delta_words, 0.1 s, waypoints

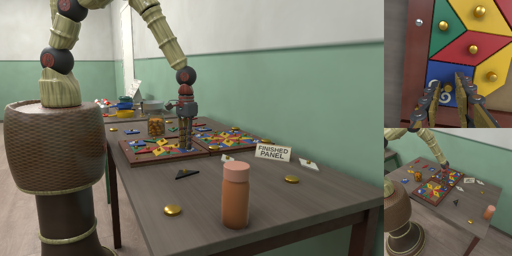R -23 327 1095, 0 100 0, -55 0 84, 22. Base. Camera 371, 0 23 97, 100 0 0

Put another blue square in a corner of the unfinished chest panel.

R right 1 up 9 away 1 tipaway 0 B500500500
